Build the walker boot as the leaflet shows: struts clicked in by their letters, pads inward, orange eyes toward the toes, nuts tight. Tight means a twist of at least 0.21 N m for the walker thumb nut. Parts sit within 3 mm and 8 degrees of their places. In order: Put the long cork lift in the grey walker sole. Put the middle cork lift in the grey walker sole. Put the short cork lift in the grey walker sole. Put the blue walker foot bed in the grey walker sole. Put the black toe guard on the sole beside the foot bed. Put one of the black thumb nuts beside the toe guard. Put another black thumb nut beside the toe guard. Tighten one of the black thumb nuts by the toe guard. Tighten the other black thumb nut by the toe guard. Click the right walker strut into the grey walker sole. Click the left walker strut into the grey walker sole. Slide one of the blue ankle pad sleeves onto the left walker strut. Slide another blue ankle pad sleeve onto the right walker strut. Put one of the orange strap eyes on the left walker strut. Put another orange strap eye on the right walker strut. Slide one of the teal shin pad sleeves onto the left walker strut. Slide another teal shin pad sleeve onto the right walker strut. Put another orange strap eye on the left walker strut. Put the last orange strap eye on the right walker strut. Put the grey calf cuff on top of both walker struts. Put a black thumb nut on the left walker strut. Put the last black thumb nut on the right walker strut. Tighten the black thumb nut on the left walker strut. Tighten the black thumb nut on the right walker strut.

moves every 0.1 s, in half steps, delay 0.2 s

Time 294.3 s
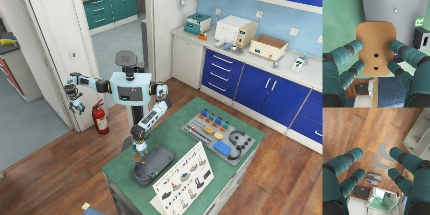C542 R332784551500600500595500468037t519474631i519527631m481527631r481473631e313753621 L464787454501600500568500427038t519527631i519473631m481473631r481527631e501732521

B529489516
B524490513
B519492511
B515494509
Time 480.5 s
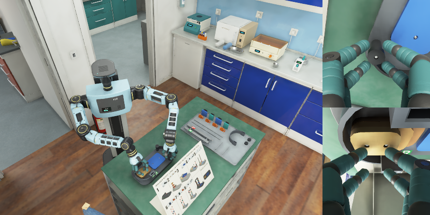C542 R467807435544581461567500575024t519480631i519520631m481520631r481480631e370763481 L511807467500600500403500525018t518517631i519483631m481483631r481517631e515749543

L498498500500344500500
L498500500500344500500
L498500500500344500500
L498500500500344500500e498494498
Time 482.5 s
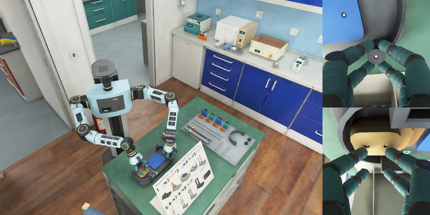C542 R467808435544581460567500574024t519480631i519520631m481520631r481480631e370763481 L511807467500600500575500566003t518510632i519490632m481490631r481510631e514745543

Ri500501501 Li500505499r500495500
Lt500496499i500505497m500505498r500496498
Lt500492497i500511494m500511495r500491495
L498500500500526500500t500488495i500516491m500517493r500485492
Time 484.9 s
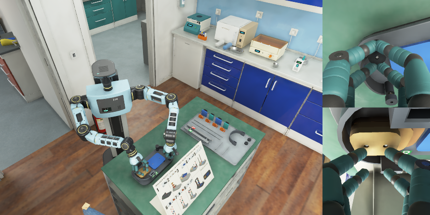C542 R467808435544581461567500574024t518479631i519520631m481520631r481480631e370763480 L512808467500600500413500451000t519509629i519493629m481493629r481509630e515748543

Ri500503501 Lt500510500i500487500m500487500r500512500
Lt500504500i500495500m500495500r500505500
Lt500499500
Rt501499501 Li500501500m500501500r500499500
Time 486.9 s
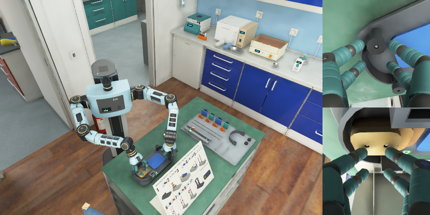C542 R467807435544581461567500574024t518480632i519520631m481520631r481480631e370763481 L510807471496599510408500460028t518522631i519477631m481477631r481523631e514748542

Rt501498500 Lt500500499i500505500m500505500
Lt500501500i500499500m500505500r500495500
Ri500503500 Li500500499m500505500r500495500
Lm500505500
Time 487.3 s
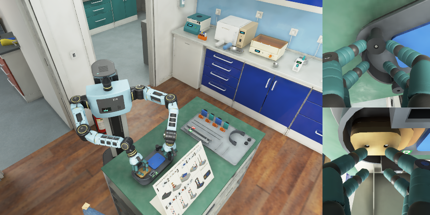C542 R467807435544581461567500574024t518480631i519520631m481520631r481480631e370763481 L510807471496599510408500460024t518520631i519480632m481482631r481518631e514748542

Lm500505500r500495500
Ri500503501 Lm500505500r500495500
Lm500505500
Li500499500m500505500r500495500
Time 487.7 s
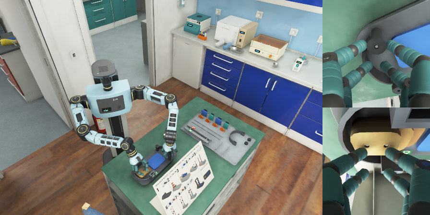C542 R467808435544581461567500575024t518480631i519520631m481520631r481480631e370763481 L510807471496599510408500460026t518521631i519479631m481488631r481513631e514748542

Lm500505500r500495500
Lm500505500r500495500
Lt500498499i500501500m500501499r500499499
Lt500488496i500516495m500514493r500486493
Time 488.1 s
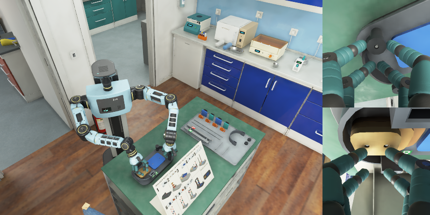C542 R467808435544581461567500575024t518480631i519520631m481520631r481480631e370763481 L510807471496599510408500460027t518521631i519478631m481493631r481508631e514748542

Lt500479491i500529487m500527482r500474483
Lt500474488i500536480m500534475r500467476
Ri500502502
L500498500500502500500t500476489m500532476
L502498500500516500500
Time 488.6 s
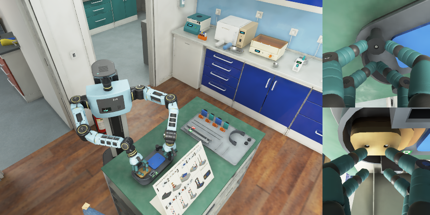C542 R467808435544581461567500575024t518480631i519520631m481520631r481480631e370763481 L510807471496599510408500460020t518518630i519481630m481496630r481506630e514748541

Rt501499501 L504498502500530500500
L504498502500542500500
Ri500503501 L506498502500546500500
L506498502500548500500
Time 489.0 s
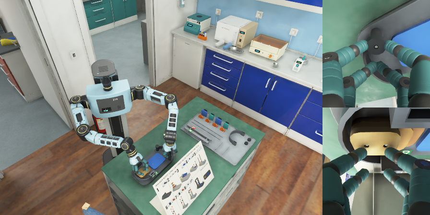C542 R467807435544581461567500575024t519480631i519520631m481520631r481480631e370763481 L510807471497599511404500472020t519518630i519481630m481496630r481506630e514748541

L506498500500548500500
L506500500500548500500
L506500500500548500500
L506498500500548500500
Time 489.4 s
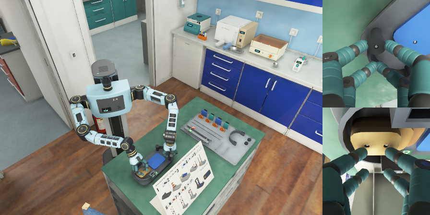C542 R467807435544581461567500575024t519480631i519520631m481520631r481480631e370763481 L511807471500599511400500499020t519518630i519481630m481496630r481506630e514748541

L506498498500548500500
Rt501499500 L506498498500548500500
L506500498500546500500
L504500498500534500500
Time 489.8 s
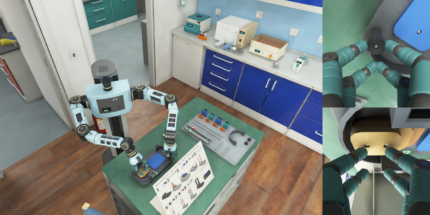C542 R467807435544581461567500575024t519480631i519520631m481520631r481480631e370763481 L512807471503599511402500522020t519518630i519481630m481496630r481506630e514748541

hold
Rt501499500
hold
hold
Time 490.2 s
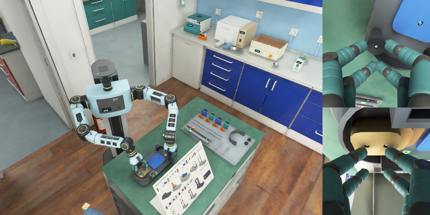C542 R467807435544581461567500575024t519480631i519520631m481520631r481480631e370763481 L513807471504599510408500539020t519518630i519481630m481496630r481506630e514748541

Lt499488495i500519492m500517490r500482490
Lt500501500i500499500m500501500r500501500
Lt500502500i500498500m500498500r500502500
Lt500504500i500496500m500496500r500504500
Lt500509500i500490500m500484500r500515500
Lt499511500i500489500m500481500r500517500
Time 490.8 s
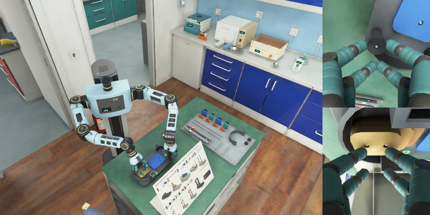C542 R467808435544581461567500575024t519480631i519520631m481520631r481480631e370763481 L513807471504599510408500539024t520520630i519480630m481494631r481508631e514748541

Lt499507501i500494501
L498498500t499499500i500500501m500490500r500509500
Rt500500501i500503500
Lt500496500i500503500
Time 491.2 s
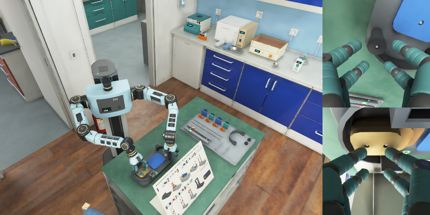C542 R467807435544581461567500575024t519480631i519520631m481520631r481480631e370763480 L513807471504599510408500539044t519531631i519471631m481477631r481523631e514748541

hold
hold
Ri500502501
hold
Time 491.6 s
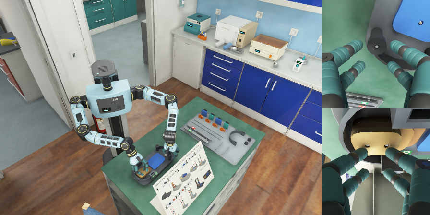C542 R467808435544581460567500574024t518481631i519521631m481520631r481480631e370763481 L513807470504599510408500539037t519526631i519473631m481474631r481526631e514748541

Rt500498501 L498498500
L498488500
L498474500498498500500
Ri500502501 L496454502498488500500t500496499i500507498m500506499r500494499
L494440506498472500500t500498500i500502500m500502500r500498500e500474504
Rt501498500i500502501 L488446507500450500500t500495499i500508498m500507499r500493499e498474504
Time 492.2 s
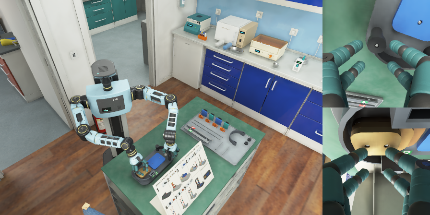C542 R467808435544581460567500574024t518480631i519521631m481520631r481480631e370763481 L513805470504599510408500539036t519526631i519474631m481474631r481526631e514747542

L483464511500432500500t500501501i500499501m500499501r500501501
Ri500502501 L479484511498420500500t500501501
L479492513498416500500
L481496513498414500500
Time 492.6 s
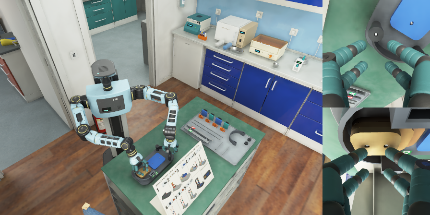C542 R467808435544581461567500574024t518480631i519520631m481520631r481480631e370763481 L512798472502599510402500517027t519522630i519479630m481479630r481522630e514744543

L479498513498414500500
Rt501499501 L479498513498414500500
Ri500502502 L479498513498414498500
L479498515498414498500
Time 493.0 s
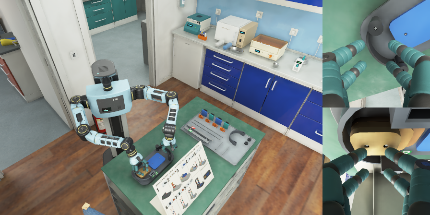C542 R467808435544581461567500575024t518480631i519520631m481520631r481480631e370763481 L509797474498600508405500470032t519524631i519476631m481476631r481524631e515744545

L479498513498412498500
L479498513500412500500e507494518
L479498513500412500500
L479498513500414498500
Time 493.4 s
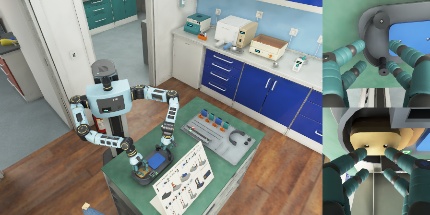C542 R467807435544581461567500575024t518480631i519520631m481520631r481480631e370763481 L506796476496600505430501428032t519524631i519476631m481476631r481524631e517744549

Ri500503501 L479498513500414498500
L479498513500414498500
L479498513500414498500
L479498513500414498500
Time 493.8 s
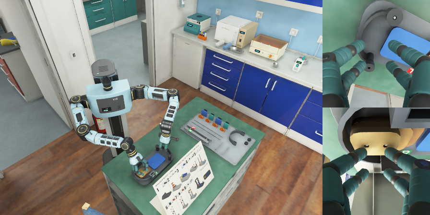C542 R467807435544581461567500575024t518480631i519520631m481520631r481480631e370763481 L502796478495600502479501402032t519524631i519476631m481476631r481524631e519743553

L479498513500412498500
Rt501500500 L479498513502412498500
L479498513502412498500e500492504
L479498513502414498500e500490504
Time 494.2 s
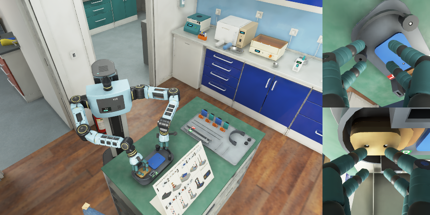C542 R467807435544581461567500575024t518480631i519520631m481520631r481480631e370763481 L499796480496600499528500404032t519524631i519476631m481476631r481524631e519744555

Ri500503501 L479498513502414498500
Ri500503500 L479498513502414498500
R498510500500500500500 L479498513502414500500
L479498511502414500500
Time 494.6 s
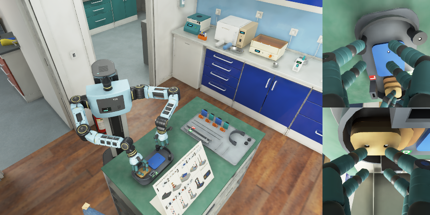C542 R467807435544581461567500575024t519480631i519520631m481520631r481480631e370763481 L496796482498600498570500429032t519524631i519476631m481476631r481524631e520742556

L479498511504414500500
L479498513504412498500
Ri500502501 L479500513504414498500e498490500
Rt501498500 L479506513502416498500
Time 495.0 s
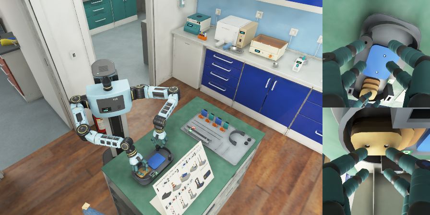C542 R467808435544581461566500575024t519480631i519521631m481520631r481480631e370763481 L493795484499600498593500464032t519524631i519476631m481476631r481524631e520742557

L481514511502422500500
Ri500501501 L486522509502442500500
L490526506502462500500
L494520504
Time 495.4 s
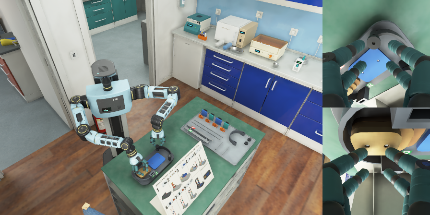C542 R467808435544581461566500575024t519480631i519520631m481520631r481480631e370763481 L490797486500600500599500516032t519524631i519476631m481476631r481524631e519741557

hold
Rt501499501
L498500500
Ri500502502
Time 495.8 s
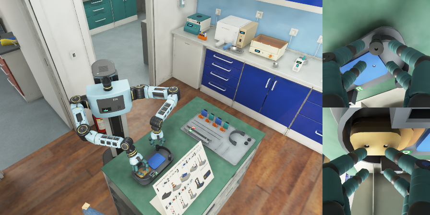C542 R467808435544581461566500575024t519480631i519520631m481520631r481480631e370763481 L489800487500600501596500528032t519524631i519476631m481476631r481524631e520742556

Rt501499501
L498500500500494500500t500494500i500505500m500506500r500495500
L498502500500486500500
L500506498500468500500t500494500i500505500r500495500
L500510498498448500500t500498499m500502499
L500514498498434500500t500495498i500507498m500507498r500493498
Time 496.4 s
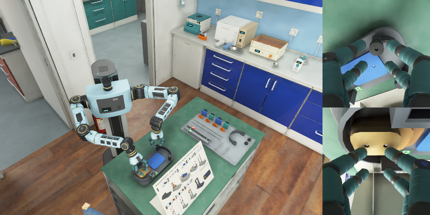C542 R467807435544581461566500575024t519480631i519520632m481520631r481480631e370763480 L489800487500600501595500532024t519520631i519480631m481480631r481520631e520742556

L500518500498432500500t500499500i500501500m500501500r500499500
Rt501500500i500503500 L500524500500446500500t500496499i500505498m500505498r500495498
L500530500500466500500t500494498i500509497m500509497r500491497
L498526500t500496501i500504501m500503501r500496501
